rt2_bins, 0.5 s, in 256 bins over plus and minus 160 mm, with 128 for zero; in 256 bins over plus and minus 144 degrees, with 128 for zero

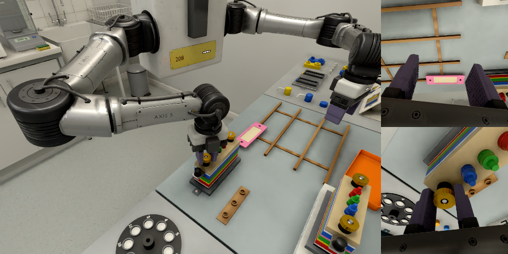R 407 -190 979, 0 0 -100, 32 95 0, 28. L 569 153 1079, 0 0 -100, 0 -100 0, 68. Base. Camera 733 -476 1418, -64 46 -62, 58 81 0

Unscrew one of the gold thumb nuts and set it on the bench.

0 128 128 128 128 128 184 255 128 128 128 128 128 128 72 128 128 128
